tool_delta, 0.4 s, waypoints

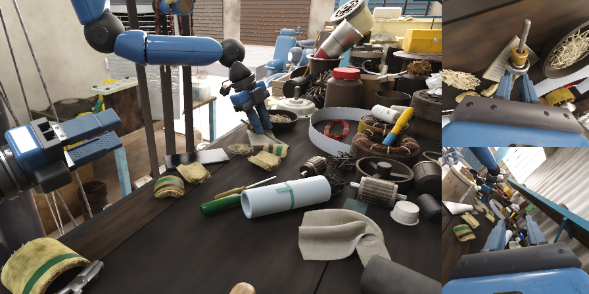R -168 174 428, 76 -14 63, 23 -86 -46, 44. L 117 324 813, 41 90 -10, 77 -29 56, 21. Camera 362, 0 43 90, 100 1 0

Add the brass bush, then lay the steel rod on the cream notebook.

R500500500500501500500 L484497450501499500513
